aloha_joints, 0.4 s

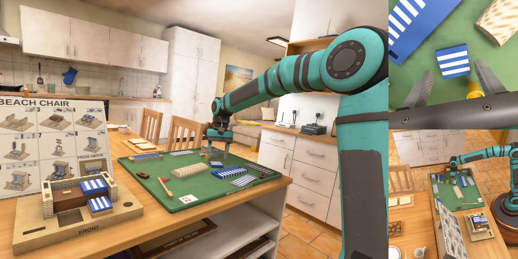R joints -8 10 100 0 71 13, 733 95 854, 0 0 -100, 9 100 0, 66. Base. Camera -127 427 1136, 95 -24 -18, -22 -97 9
[-0.140, 0.167, 1.740, 0.001, 1.234, 0.230, 0.60, 0.000, 0.000, 0.000]

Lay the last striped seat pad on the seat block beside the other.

[-0.141, 0.180, 1.773, 0.001, 1.188, 0.232, 0.60, 0.000, 0.000, 0.000]
